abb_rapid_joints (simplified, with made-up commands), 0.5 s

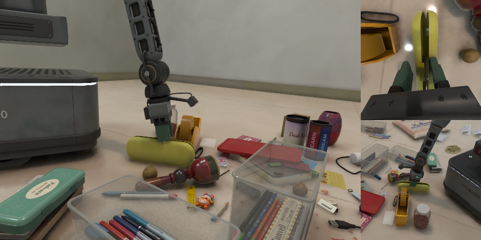R joints 41 83 82 8 4 -18, 419 -310 88, 16 -12 -98, -53 -85 2, 38. Torso joints 21. Camera 130 -930 311, 47 85 -25, 88 -47 5
MoveAbsJ [41.0,83.2,81.6,8.5,3.8,-17.6], v10, fine, tool0;
g_MoveTo 37.8;
Set_torso [21.3];

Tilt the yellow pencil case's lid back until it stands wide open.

MoveAbsJ [41.0,86.3,79.3,31.3,3.5,-43.1], v200, fine, tool0;
g_MoveTo 36.5;
Set_torso [20.0];
